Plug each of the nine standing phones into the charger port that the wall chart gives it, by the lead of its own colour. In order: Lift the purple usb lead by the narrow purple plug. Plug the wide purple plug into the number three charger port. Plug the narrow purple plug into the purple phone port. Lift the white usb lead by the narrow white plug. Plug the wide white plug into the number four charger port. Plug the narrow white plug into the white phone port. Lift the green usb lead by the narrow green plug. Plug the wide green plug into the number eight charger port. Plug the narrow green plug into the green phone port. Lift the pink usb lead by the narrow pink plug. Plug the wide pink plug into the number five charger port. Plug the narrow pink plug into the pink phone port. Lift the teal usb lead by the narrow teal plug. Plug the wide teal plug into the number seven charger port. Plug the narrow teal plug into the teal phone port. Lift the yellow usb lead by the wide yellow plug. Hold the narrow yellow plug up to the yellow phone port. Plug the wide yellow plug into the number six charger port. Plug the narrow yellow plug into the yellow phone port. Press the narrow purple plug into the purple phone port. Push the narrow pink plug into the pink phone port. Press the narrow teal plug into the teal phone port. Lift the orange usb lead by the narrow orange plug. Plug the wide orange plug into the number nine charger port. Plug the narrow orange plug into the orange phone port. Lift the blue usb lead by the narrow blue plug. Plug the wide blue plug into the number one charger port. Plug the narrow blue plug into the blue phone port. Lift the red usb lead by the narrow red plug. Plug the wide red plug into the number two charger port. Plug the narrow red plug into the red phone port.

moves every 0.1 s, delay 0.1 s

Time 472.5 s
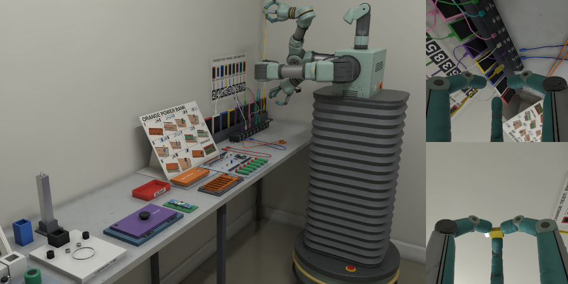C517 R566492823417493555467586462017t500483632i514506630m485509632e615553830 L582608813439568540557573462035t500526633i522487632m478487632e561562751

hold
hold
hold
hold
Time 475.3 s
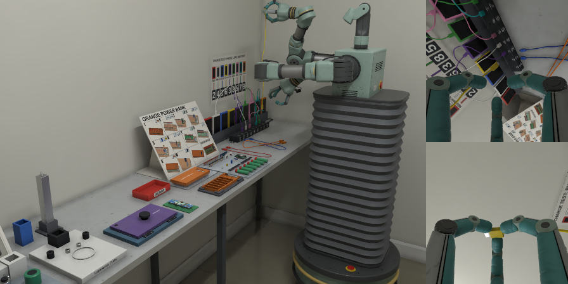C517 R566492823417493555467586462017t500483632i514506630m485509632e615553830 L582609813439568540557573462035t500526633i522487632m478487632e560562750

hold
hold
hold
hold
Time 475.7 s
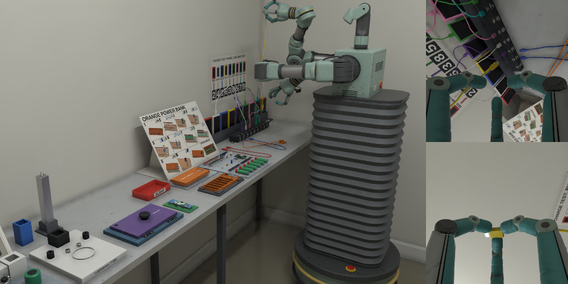C517 R566492823417493555467586462017t500483632i514506630m485509632e615553830 L582609813439568540557573462035t500526633i522487632m478487632e560562750

hold
hold
hold
hold
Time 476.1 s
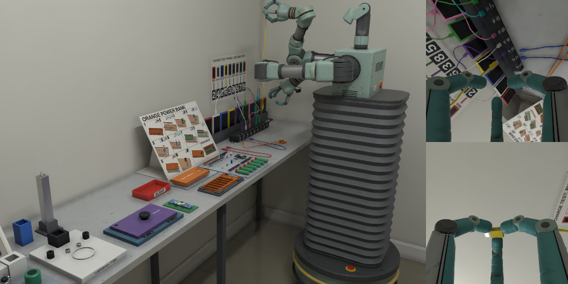C517 R566492823417493555467586462017t500483632i514506630m485509632e615553830 L582609813439568540557573462035t500526633i522487632m478487632e560562750

hold
hold
hold
hold
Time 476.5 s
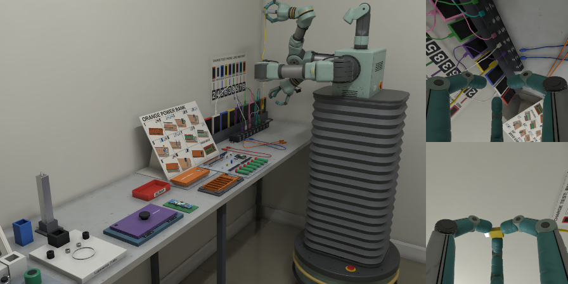C517 R566492823417493555467586462017t500483632i514506630m485509632e615553830 L582609813439568540557573462035t500526633i522487632m478487632e560562750

hold
hold
hold
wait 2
L497506509501498502500
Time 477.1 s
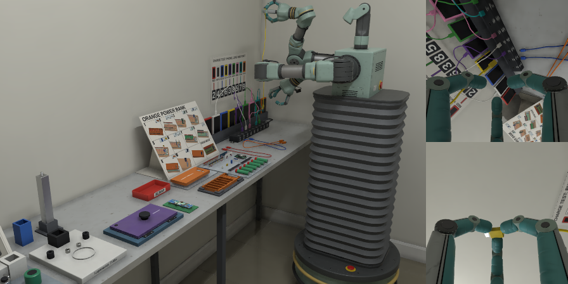C517 R566492823417493555467586462017t500483632i514506630m485509632e615553830 L582609813439568540557573462035t500526633i522487632m478487632e560562750

L492514518502495504500
R502499500 L488521524502493506500
L486523524503492508500
L485522519503491509500
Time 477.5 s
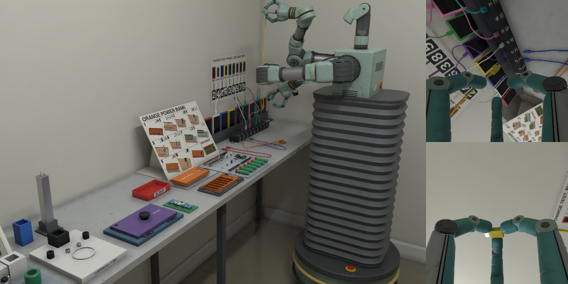C517 R566492823417493555467586462017t500483632i514506630m485509632e615553830 L577615820432563537555577468035t500526633i522487632m478487632e564569755

L485519512503491509500
L490512506503494506500
hold
L500500499501499501500
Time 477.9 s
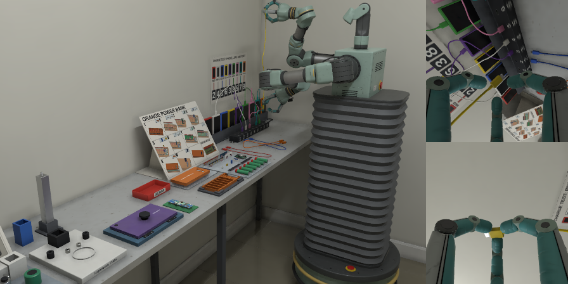C517 R566492823417493555467586462017t500483632i514506630m485509632e615553830 L573620824424556533551583475035t500526633i522487632m478487632e567574757

hold
hold
L498501503498495495500
L495503505496490491500
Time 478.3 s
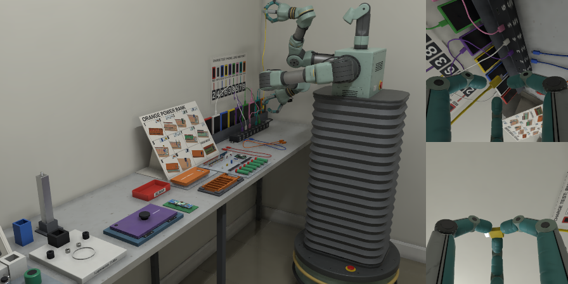C517 R566492823417493555467586462017t500483632i514506630m485509632e615553830 L573621824424557532552582475035t500526633i522487632m478487632e568574758

L495503505497490491500
hold
hold
hold
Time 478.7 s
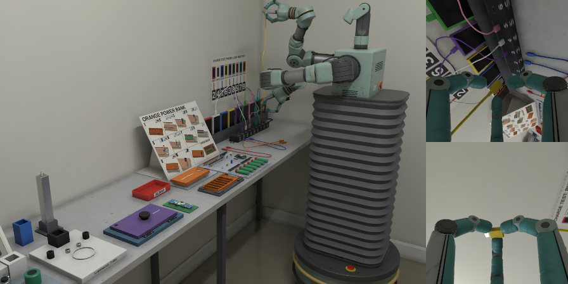C517 R566492823417493555467586462017t500483632i514506630m485509632e615553830 L571622825427564523560577478035t500526633i522487632m478487632e569574759

hold
hold
hold
L500499499
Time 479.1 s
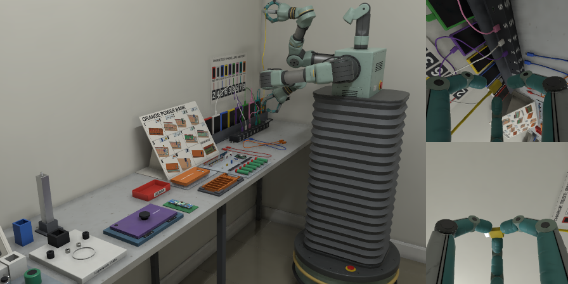C517 R566492823417493555467586462017t500483632i514506630m485509632e615553830 L571622825427564523560577478035t500526633i522487632m478487632e569574759

hold
hold
L501498498
hold
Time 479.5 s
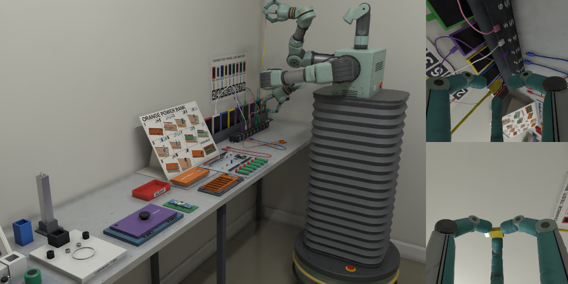C517 R566492823417493555467586462017t500483632i514506630m485509632e615553830 L571622825427564523560577478035t500526633i522487632m478487632e569574759

hold
L500498501499502500500t500497500i499501500m501501500
L498498503499503500500t500494498i494504497m506504497
L498498502499503500500t500494500i496503500m504502500
Li496502501m504502501
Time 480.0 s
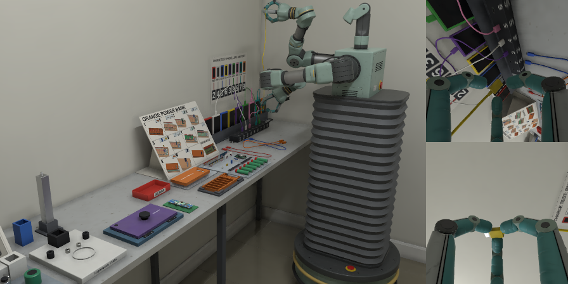C517 R566492823417493555467586462017t500483632i514506630m485509632e615553830 L570622826427564524560577476029t500522632i520488631m480489631e568574758

Lt500498501i498501502m502501502
Lt500498501i496502501m503502501
Lt500501499i498501499m501501499
Lt500493495i490506493m510506493
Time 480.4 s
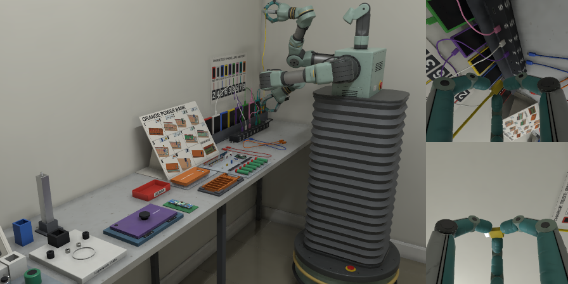C517 R566492823417493555467586462017t500483632i514506630m485509632e615553830 L570622826428564525559577475022t500519633i516490633m484490633e568574758

Lt500498500i499501500m502501500
Lt500495498i493504496m507504496
Lt500493496i488506492m511506492
Lt500501502i502499502m498498502
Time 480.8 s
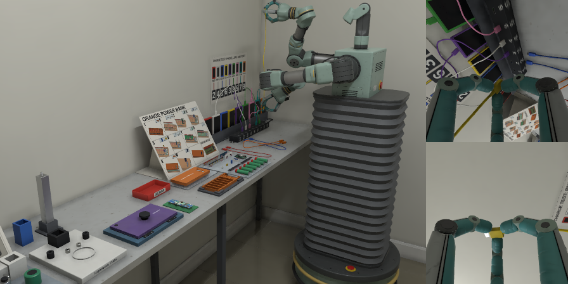C517 R566492823417493555467586462017t500483632i514506630m485509632e615553830 L570622826428564525559577475012t500515631i512494630m488494630e568574758

Lt500503503i503497503
Lt500505505i504496504m497495504
Lt500502501
Li501499500m500500501
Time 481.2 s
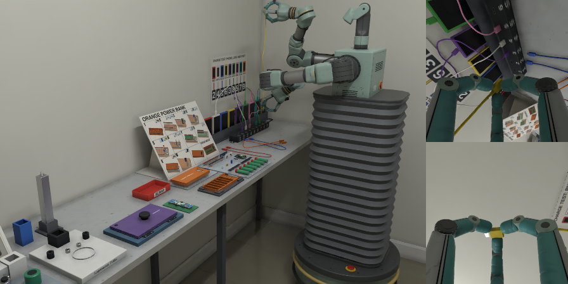C517 R566492823417493555467586462017t500483632i514506630m485509632e615553830 L570622826428564525559577475018t500517633i515492633m485491633e568574758

Li499500499m500501499
Li499501499m501501499
hold
hold
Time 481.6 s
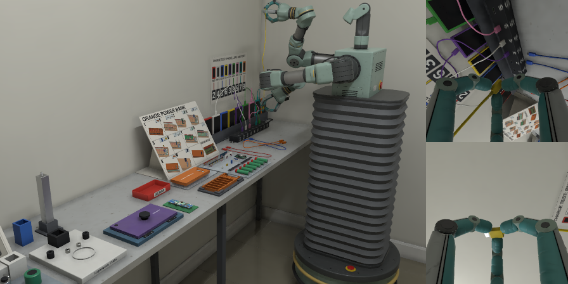C517 R566492823417493555467586462017t500483632i514506630m485509632e615553830 L570622826428564525559577475017t500517633i515491633m485492633e568574758

hold
hold
hold
hold
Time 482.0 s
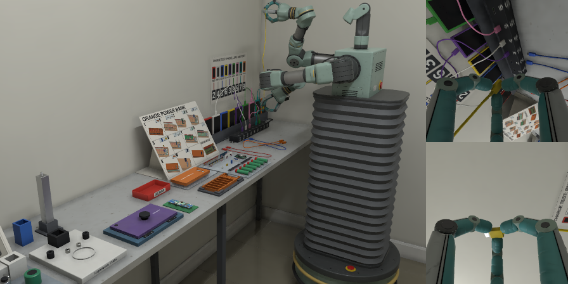C517 R566492823417493555467586462017t500483632i514506630m485509632e615553830 L570622826428564525559577475017t500517633i514492633m486491633e568574758

hold
L500499500
L498500500
hold
